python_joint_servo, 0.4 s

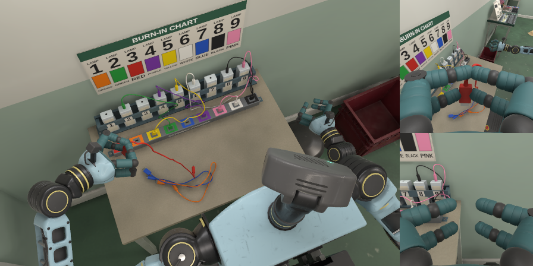R joints -49 27 16 125 53 7 68, 419 -362 978, 100 1 -8, 1 -100 0, 21, tips 19 -19 109, 19 19 109, -19 19 109, -19 -19 109. L joints 109 112 -73 127 151 -68 50, 337 259 1328, 42 -83 -37, -89 -45 0, 0, tips 19 11 106, 19 1 108, -19 -14 109, -19 12 110. Torso joints 772. Base. Camera -37 220 2125, 39 -14 -91, -37 -93 -1
right.servo_j([-0.854, 0.463, 0.276, 2.174, 0.917, 0.125, 1.179])
right.gripper.move(0.021)
right.move_thumb(0.019, -0.019, 0.109)
right.move_index(0.019, 0.019, 0.109)
right.move_middle(-0.019, 0.019, 0.109)
right.move_ring(-0.019, -0.019, 0.109)
left.servo_j([1.906, 1.952, -1.277, 2.225, 2.637, -1.183, 0.874])
left.gripper.move(0.000)
left.move_thumb(0.019, 0.011, 0.106)
left.move_index(0.019, 0.001, 0.108)
left.move_middle(-0.019, -0.014, 0.109)
left.move_ring(-0.019, 0.012, 0.110)
torso.move(0.772)
base.move(0.000, 0.000, 0.000)

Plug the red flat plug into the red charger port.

right.servo_j([-0.852, 0.462, 0.275, 2.172, 0.917, 0.125, 1.178])
left.servo_j([1.917, 2.172, -1.402, 2.192, 2.602, -1.264, 0.705])
left.move_thumb(0.019, -0.001, 0.096)
left.move_index(0.019, 0.019, 0.086)
left.move_middle(-0.019, 0.010, 0.087)
left.move_ring(-0.019, -0.012, 0.086)
